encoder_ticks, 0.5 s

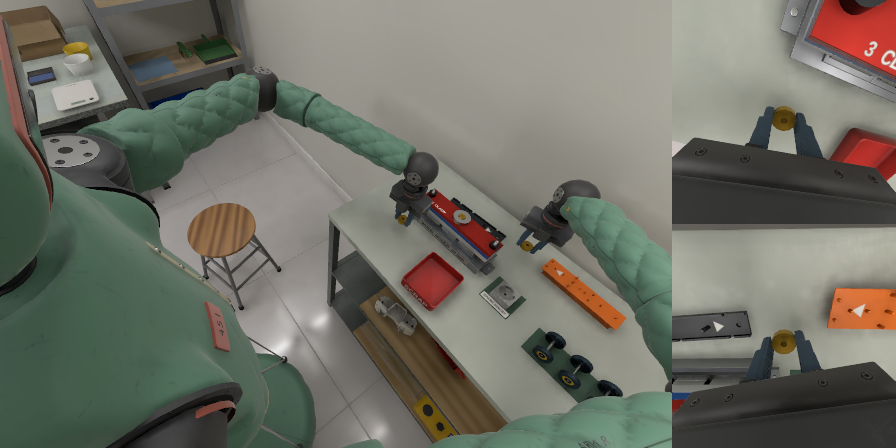R joints 90 29 -109 71 -84 72 -152, 955 -192 63, 0 0 -100, 22 -98 0, 31. L joints 75 38 -90 106 75 -84 77, 726 91 52, 0 0 -100, 14 -99 0, 29. Torso joints 694. Base. Camera 205 -231 788, 37 46 -81, 81 -58 3
3070,2382,813,2858,1089,2865,323,31,2900,2475,1024,3258,2903,1088,2930,29,694,0,0,2048

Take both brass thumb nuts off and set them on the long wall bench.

3037,2370,805,2831,1074,2834,318,18,2878,2471,1007,3245,2879,1115,2890,18,694,0,0,2048
